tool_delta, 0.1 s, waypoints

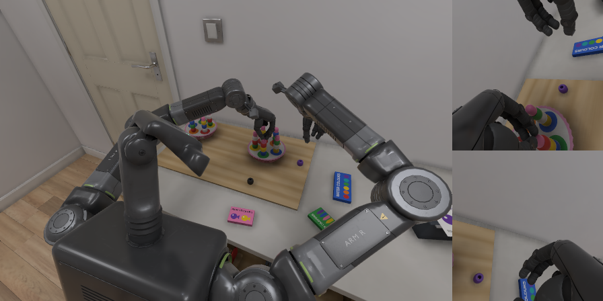R 248 451 592, 0 100 0, 80 0 60, 25, tips 16 26 124, 24 67 125, 6 67 125, -10 40 66, -22 39 60. L 107 507 683, 1 100 1, -93 2 -37, 0, tips 15 -41 122, 23 -54 124, 6 -55 123, -10 -40 62, -21 -39 56. Base. Camera 1403, -4 64 77, 100 7 0

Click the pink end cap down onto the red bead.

R501501500500500501499t500500500i500500500m500500500r500500499l500500500 L500500520498501500500t500498500i500501500m500502501r500500500l501499499 B500500500
